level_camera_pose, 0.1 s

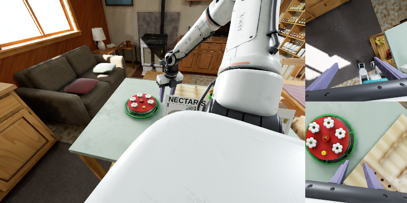R 81 434 544, -4 99 12, 94 0 34, 52. L -431 117 -56, 0 100 0, 47 0 88, 128. Base. Head -62 40. Camera 526, 0 64 77, 100 0 0
R520608386496599512594500534052 L392529236500600500547500588128 B500500500 E500500

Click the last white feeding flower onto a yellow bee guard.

R534608383496599511593499536052
